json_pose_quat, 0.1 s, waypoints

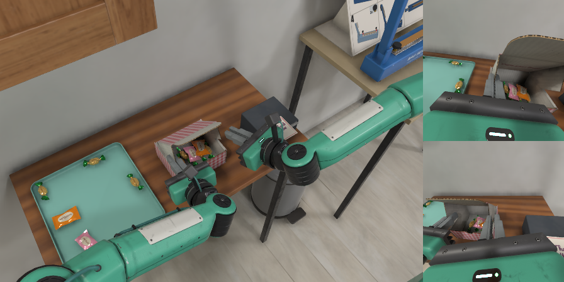R 625 -90 932, 92 16 -36, 20 -98 7, 6. L 669 61 888, 97 -3 -22, -4 -100 -4, 1. Base. Camera 206 261 1651, 48 -33 -81, -56 -83 0
{"right": {"position": [0.625, -0.090, 0.932], "rotation": [0.028, -0.819, -0.105, -0.563], "gripper": 0.006}, "left": {"position": [0.669, 0.061, 0.888], "rotation": [0.001, -0.781, 0.028, -0.624], "gripper": 0.001}, "base": [0.000, 0.000, 0.000]}

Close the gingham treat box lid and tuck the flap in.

{"right": {"position": [0.633, -0.095, 0.962], "rotation": [0.055, -0.839, -0.161, -0.517]}, "left": {"position": [0.669, 0.061, 0.886], "rotation": [0.004, -0.789, 0.031, -0.614], "gripper": 0.000}}
